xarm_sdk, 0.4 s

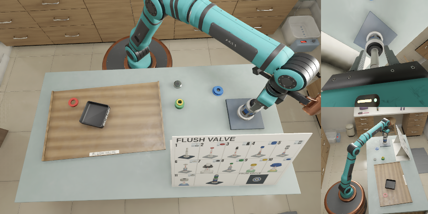R 869 96 1019, -1 0 -100, -22 98 0, 54. Base. Camera 868 -363 1688, -31 20 -93, 60 80 -3
arm.set_servo_cartesian([869.1, 96.0, 1018.7, 180.0, -0.4, -167.3])
arm.set_gripper_position(415)
base.move(0.0, 0.0, 0.0)

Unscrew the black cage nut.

arm.set_servo_cartesian([869.4, 96.9, 1019.3, 180.0, 0.1, -139.2])
arm.set_gripper_position(199)
base.move(0.1, -0.1, 0.0)
